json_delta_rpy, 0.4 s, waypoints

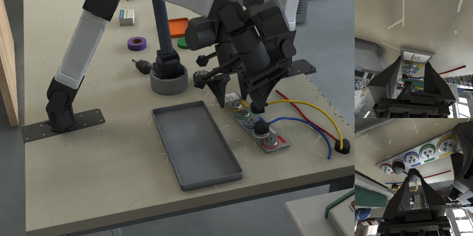R 262 119 72, 8 43 -90, -98 17 -1, 29. L 153 112 14, 52 3 -85, -5 100 0, 59. Camera 1151 -387 747, -77 27 -58, 36 93 -4

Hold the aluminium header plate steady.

{"right": {"rotation": {"roll": 0.1, "pitch": 0.1, "yaw": 0.0}, "grip": 0.32}, "left": {"position": {"x": 1.2, "y": 1.5, "z": 0.2}, "rotation": {"roll": 0.3, "pitch": 0.0, "yaw": 0.1}, "grip": 1.00}}
